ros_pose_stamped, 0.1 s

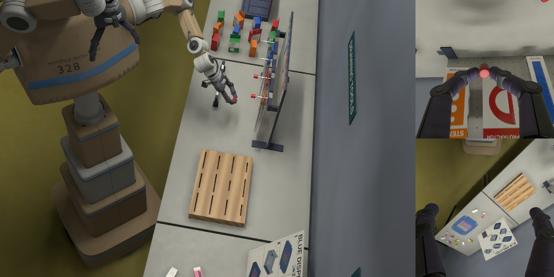R 253 49 702, 9 0 -100, 0 100 0, 126, tips 0 -74 146, 0 74 147. L 236 572 139, 42 45 -79, -74 67 -1, 11, tips 0 13 146, 0 -14 146. Base. Camera 1230 -344 1729, -45 36 -82, 54 84 7
right_pose: {position: {x: 0.2525, y: 0.0492, z: 0.7019}, orientation: {x: 0.000, y: 0.999, z: -0.001, w: 0.046}}
right_gripper: {position: 0.1261}
right_thumb: {thumb_x: 0.0000, thumb_y: -0.0744, thumb_z: 0.1461}
right_index: {index_x: 0.0000, index_y: 0.0737, index_z: 0.1467}
left_pose: {position: {x: 0.2365, y: 0.5725, z: 0.1394}, orientation: {x: -0.385, y: 0.863, z: 0.128, w: 0.300}}
left_gripper: {position: 0.0106}
left_thumb: {thumb_x: 0.0000, thumb_y: 0.0134, thumb_z: 0.1458}
left_index: {index_x: 0.0000, index_y: -0.0139, index_z: 0.1463}
base: {forward: 0.0000, left: 0.0000, turn_left: 0.000}

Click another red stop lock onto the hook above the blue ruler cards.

right_pose: {position: {x: 0.2527, y: 0.0491, z: 0.7019}, orientation: {x: 0.000, y: 0.999, z: 0.000, w: 0.047}}
left_pose: {position: {x: 0.2172, y: 0.5952, z: 0.1653}, orientation: {x: -0.369, y: 0.830, z: 0.167, w: 0.383}}
left_gripper: {position: 0.0000}
left_thumb: {thumb_x: 0.0000, thumb_y: 0.0053, thumb_z: 0.1428}
left_index: {index_x: 0.0000, index_y: -0.0017, index_z: 0.1419}
base: {forward: -0.0001, left: 0.0002, turn_left: 0.000}
